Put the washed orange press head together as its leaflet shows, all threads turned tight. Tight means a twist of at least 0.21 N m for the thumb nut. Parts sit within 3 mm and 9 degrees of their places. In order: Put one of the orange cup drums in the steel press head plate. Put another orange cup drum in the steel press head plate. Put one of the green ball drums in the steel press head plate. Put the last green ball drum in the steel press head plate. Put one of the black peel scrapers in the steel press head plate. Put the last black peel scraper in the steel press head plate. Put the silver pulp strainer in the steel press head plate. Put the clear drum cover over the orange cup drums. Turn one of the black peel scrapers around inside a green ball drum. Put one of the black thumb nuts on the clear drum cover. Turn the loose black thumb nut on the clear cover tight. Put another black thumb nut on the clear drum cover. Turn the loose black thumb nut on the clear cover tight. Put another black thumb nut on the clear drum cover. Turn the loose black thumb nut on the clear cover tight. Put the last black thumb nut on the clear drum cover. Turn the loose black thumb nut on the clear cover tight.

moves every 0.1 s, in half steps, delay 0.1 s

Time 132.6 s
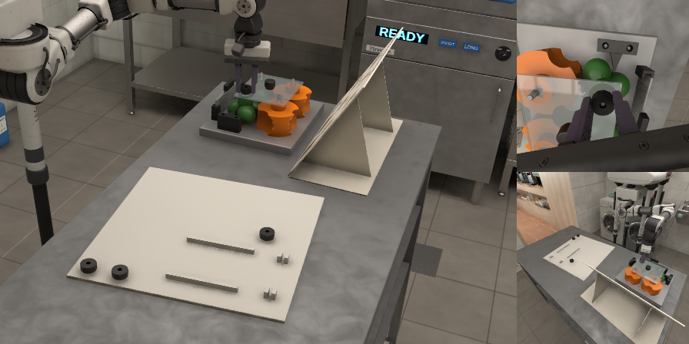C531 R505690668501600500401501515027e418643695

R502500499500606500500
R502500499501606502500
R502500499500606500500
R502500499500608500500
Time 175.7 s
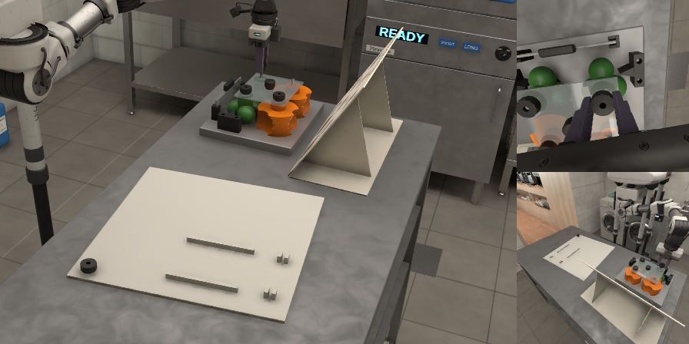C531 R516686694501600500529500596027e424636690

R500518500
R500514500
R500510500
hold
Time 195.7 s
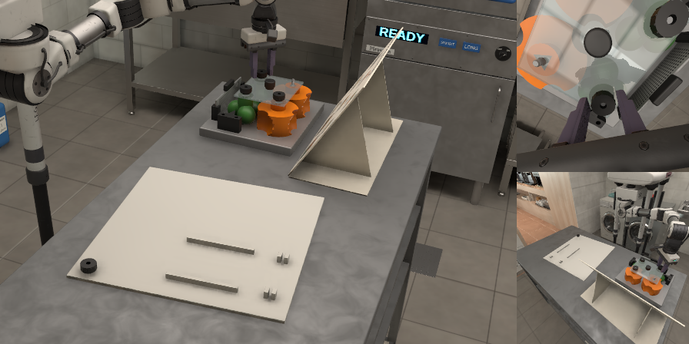C531 R516690694501600500415501448037e425648693

R500500500500428500500
hold
hold
R500500500500500500486
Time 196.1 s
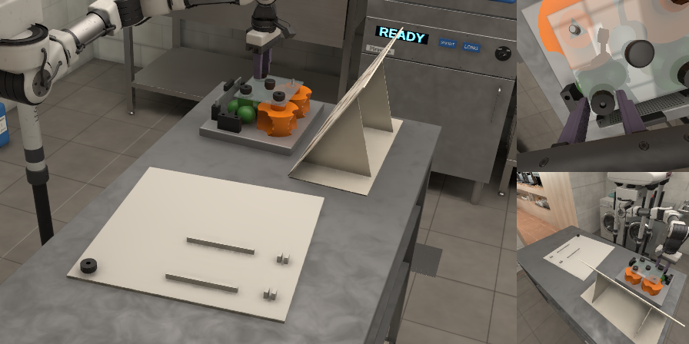C531 R516690694501600500453501412037e425646692

hold
hold
hold
hold
hold
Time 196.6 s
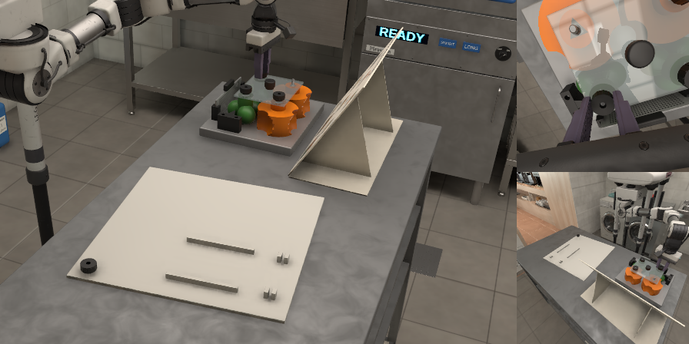C531 R516690694501600500453501412028e425646692

R500500500499500498493
R500500500499500498504
hold
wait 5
R500500500500542500500
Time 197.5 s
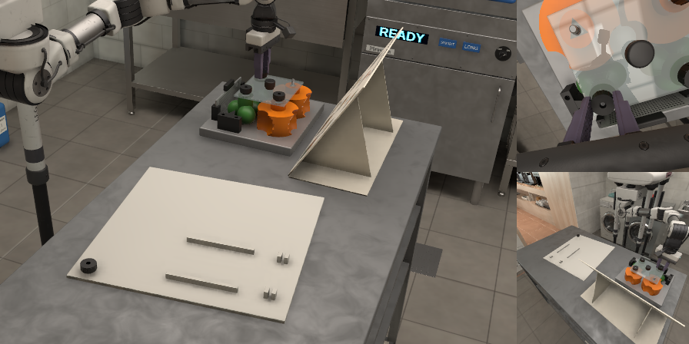C531 R516690694502600500453501412028e425646693

R500500500500582500500
R500500500501602502500
R500500500503602501500
R500500500502604499500
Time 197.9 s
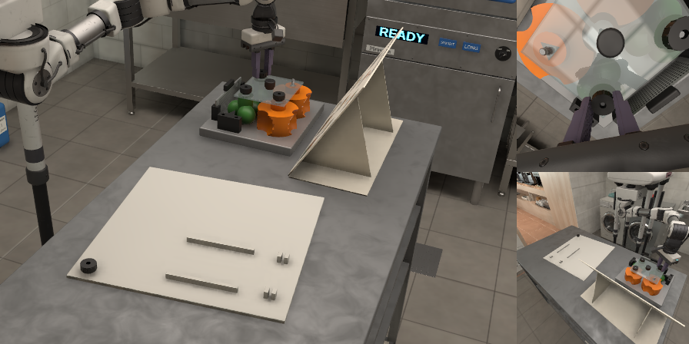C531 R516690694501600500414501449028e425647693

R500500500500604500500
R500500500500604500500
R500500500502604499500
R502500499502604499500
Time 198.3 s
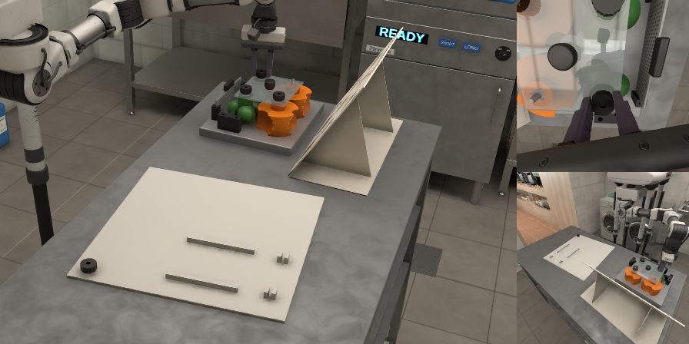C531 R516690694501600500402501520028e425648693

R502500499500604500500
R502500499500604500500
R502500499500598500500
R502500499500566500500
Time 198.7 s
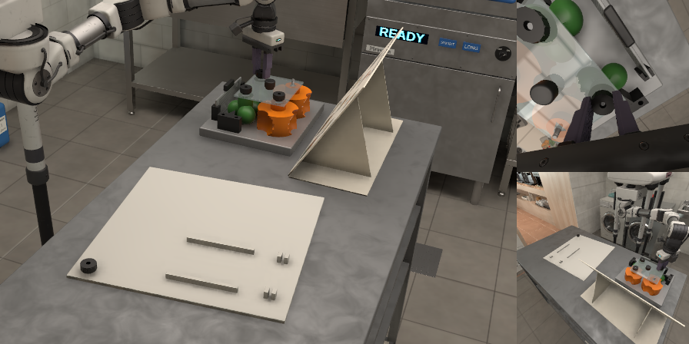C531 R516690694501600500439501579028e426649693

hold
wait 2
R500500500500504500513
hold
hold
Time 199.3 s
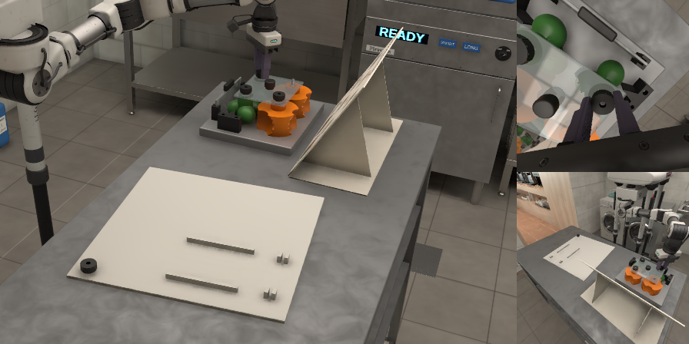C531 R516690694501600500456501590029e426649693

hold
R500500500
hold
R499488496500498500500
R494466489
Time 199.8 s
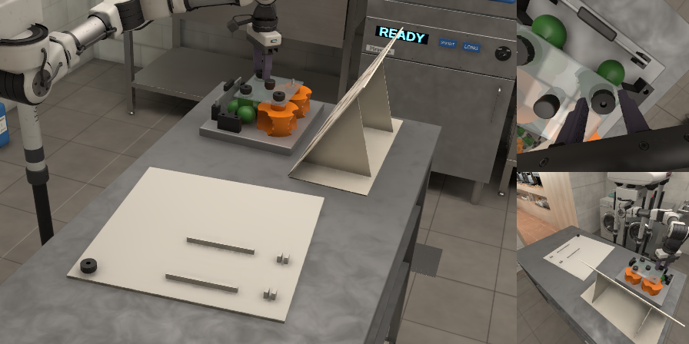C531 R516690694501600500457501590042e426649693

R483460466500492500500
R467472431500482500500e470474511
R455490405500476500500e460470514
R448502396500474500500
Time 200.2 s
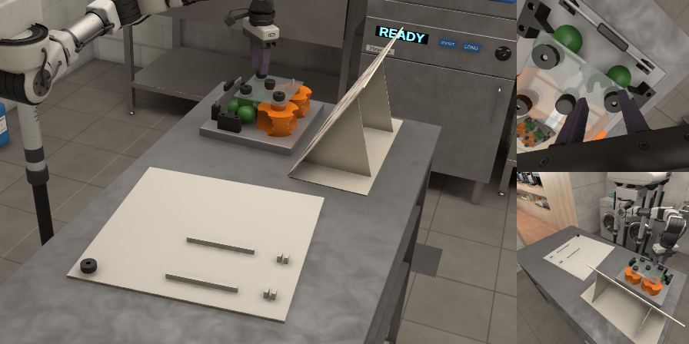C531 R513684687502600500451501587042e423645694

R447508394498472501500
R448510391498472501500
R449510393498472501500
R448510391498472501500
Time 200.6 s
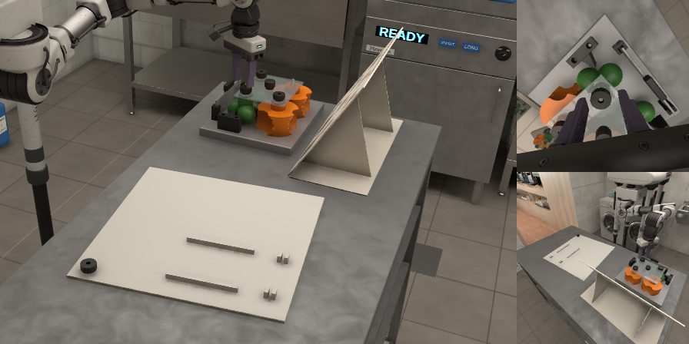C531 R502685665502600501435501576042e417642696

R449508393498472501500
R450508390498474501500
R449510393498474501500
R448510391498472501500
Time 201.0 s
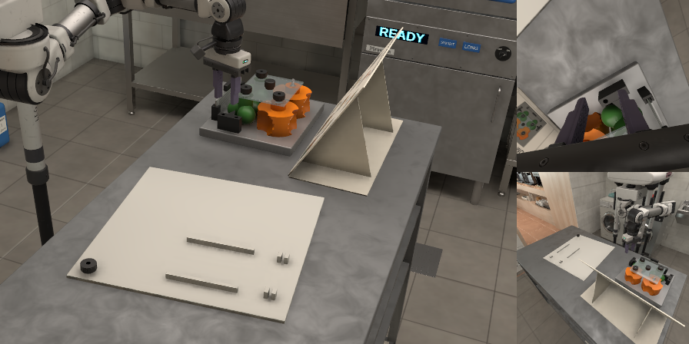C531 R492687643502600500422501563042e417639695

R449510393498472501500
R451510392499472503500
R449510393501474502500
R449510393500474500500e552496467
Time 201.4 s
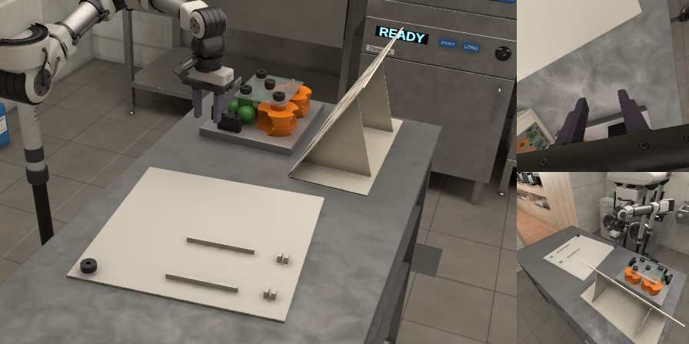C531 R481689621501600500411501546042e422635691

R449510393498474501500e557502463
R451510394498472501500e562498452
R451510394500472500503e567498444
R449508393500472500500e576518439
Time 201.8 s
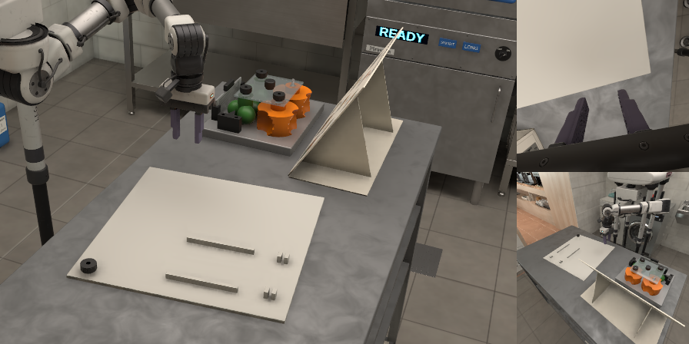C531 R471691599501600500404501528042e433633682

R449508393498474501500e572512429
R450510395498474501500e566496417
R451510394500472500500e562492407
R451510394500472500500e565510402
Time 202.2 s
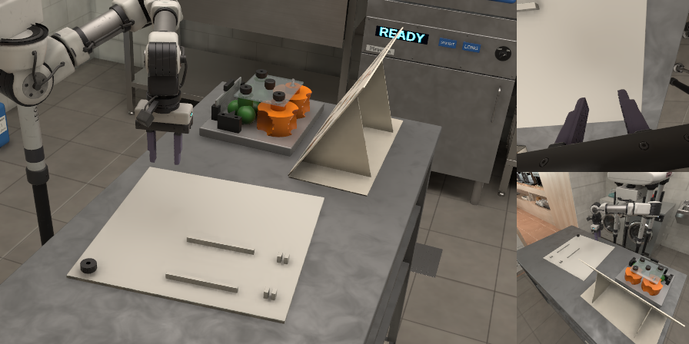C531 R460693577501600500400501510042e448634667

R451510392497472499500e561520393
R449510393497474499500
R450510395500474500500
R451510394500472500500e531502380
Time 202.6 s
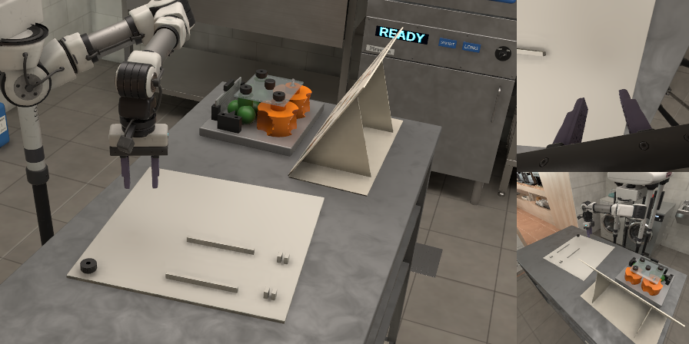C531 R450695555501600500400501490045e460635645

R451512394498472501500e529522379
R450514395498474501500e518518379
R450520397500474500500e506506381
R453528400499476498500
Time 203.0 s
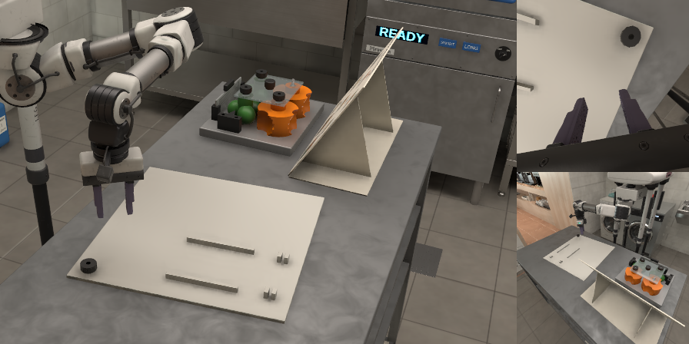C531 R440698533500600500404500471045e466636620

R463536420497480499500
R475540449498486501500
R489532476
hold
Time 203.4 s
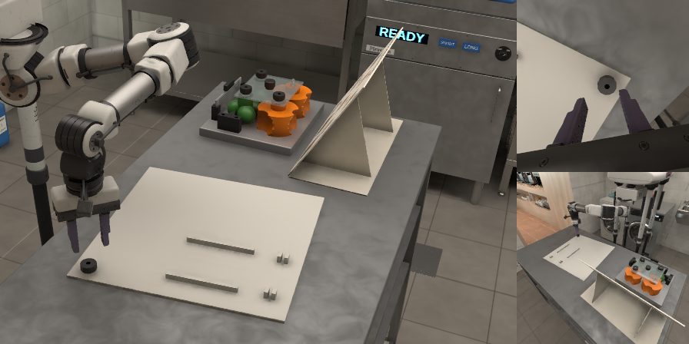C531 R432704517500600501409500458045e465638601

R499504498
hold
hold
R496518501
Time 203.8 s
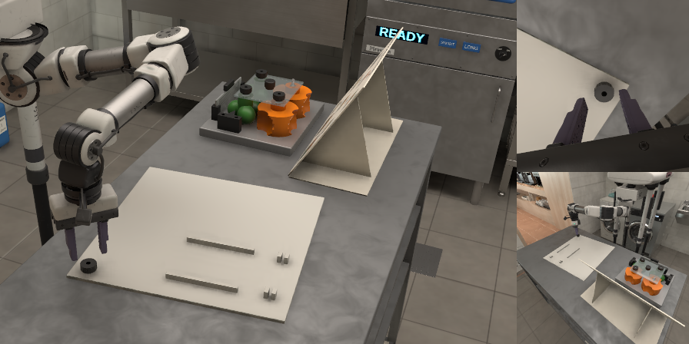C531 R431706516500600500410500457045e465639600

R494538502
R496546501
R498540501
R500524500
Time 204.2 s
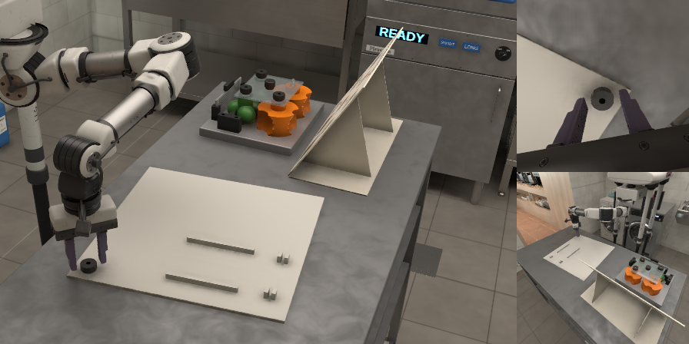C531 R431713516500600500410500457045e466642599

hold
hold
R500500500499500498460
R500500500499500498460
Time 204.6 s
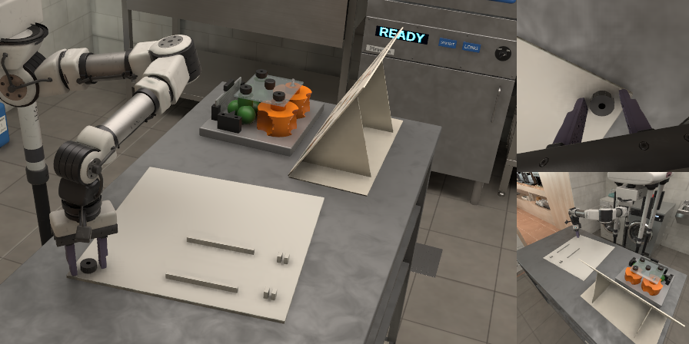C531 R431716516500600500410500457045e466643598

R500500500500500500460
hold
R500500500500500500467
R500500500
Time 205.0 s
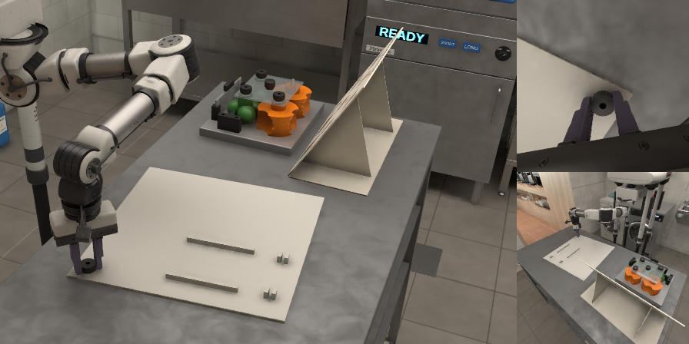C531 R431716516501600500410500457027e466643598

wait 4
R503474501500498500500
R506446506500494500500
R518426527500480500500
R531424551500466500500
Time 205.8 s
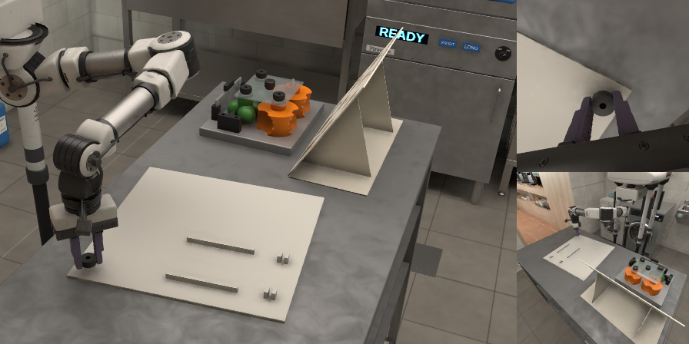C531 R431710516501600500411500455027e466640600

R545436573500450500500e503480592
R553456587500440500500e506504606
R558474596501434502500e499504615
R561484599501432502500e486494615
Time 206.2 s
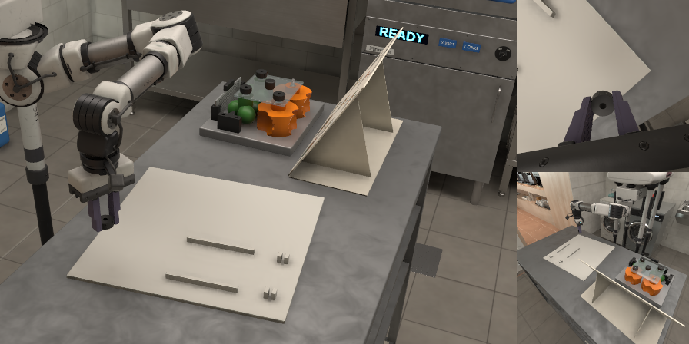C531 R439697530501600499429500429027e466636617

R561488599502432499500
R561492599502432499500
R561492599502432499500e464490606
R561490599500432500500e467520603
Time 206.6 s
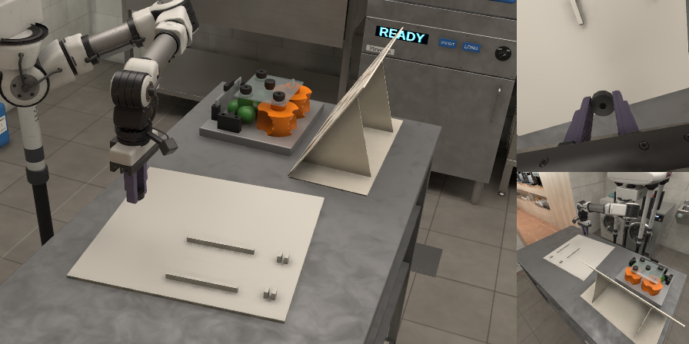C531 R452695550500600499470500404027e461633641

R561490599500432500500e464526596
R560492597500432500500e455510588
R561490599502430499500e448494580
R561490599502432499500e445490573
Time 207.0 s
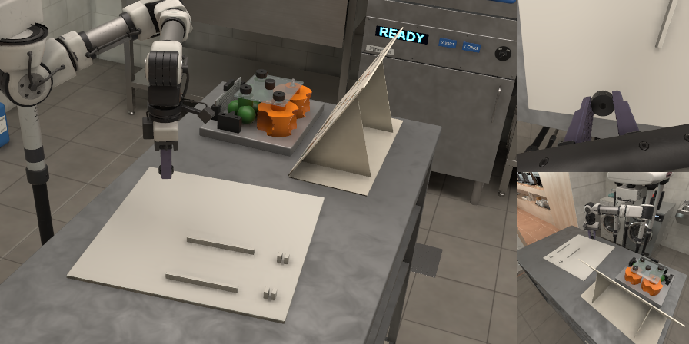C531 R465693571500600499519499402027e453636662

R563490599500432500500
R562492597500432500500
R560492597500432500500
R560490597502432499500
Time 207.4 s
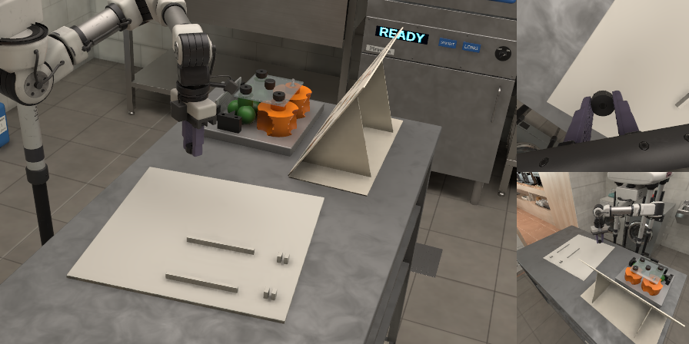C531 R477691591500600499563499423027e442635676

R561490599502432499500
R561490599502432499500
R561492599500432500500e468496522
R561492599500432500500e476500517
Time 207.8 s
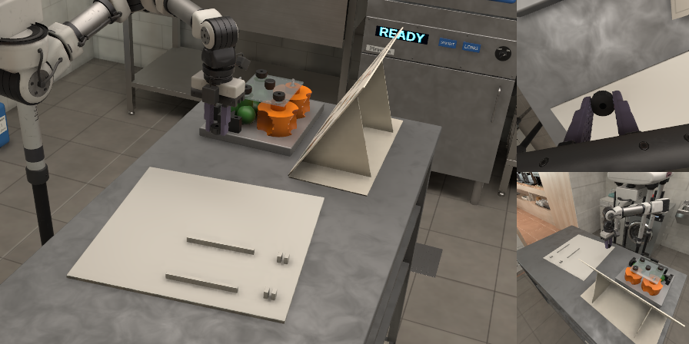C531 R490689612500600500592499461027e432632683

R561492599500432500500
R561490599502432499500
R561490599502432499500
R563490599502432499500
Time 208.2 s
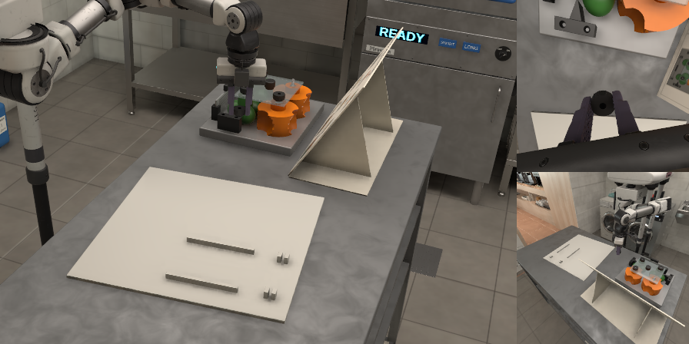C531 R503687632500600499600500509027e428631685

R563492599502432499500
R561492599502432499500
R561492599502432499500
R562492597502432499500
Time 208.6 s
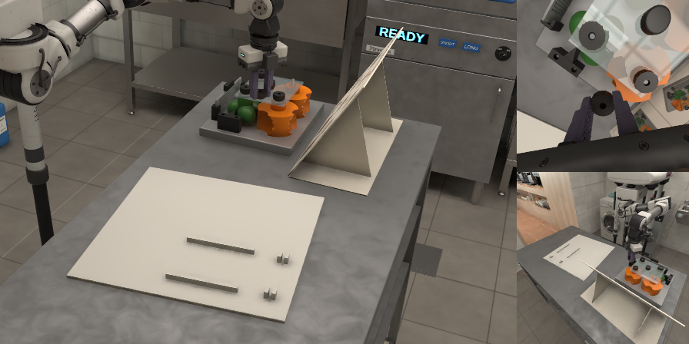C531 R515685653500600500583500555027e430631684

R562492597502432499500
R562494595502432499500
R557498588502438499500
R550506575502446499500
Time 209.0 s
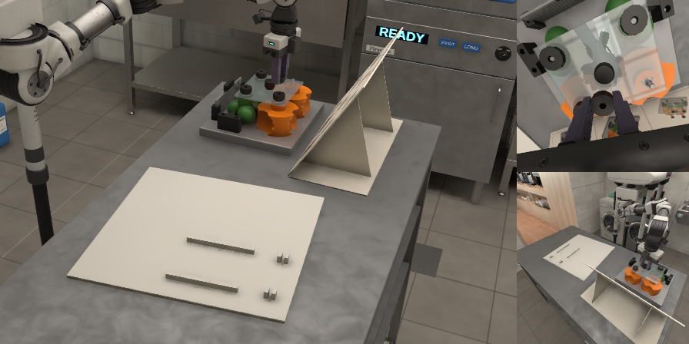C531 R528683673500600500547500588027e437633679

R537512555502462499500
R523516534502476499500
R512510515502488499500
hold
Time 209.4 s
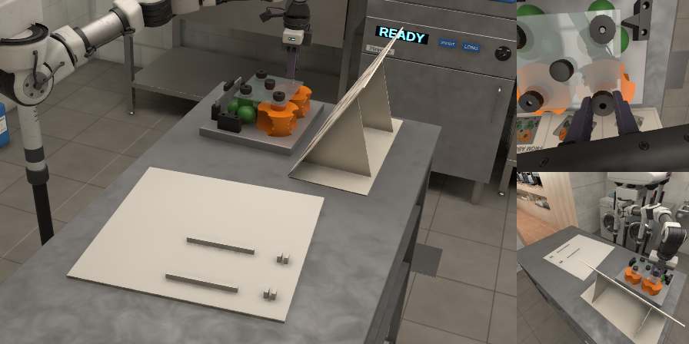C531 R535685686500600500519500598027e446638672

R502502499
hold
hold
R502506495499500498500
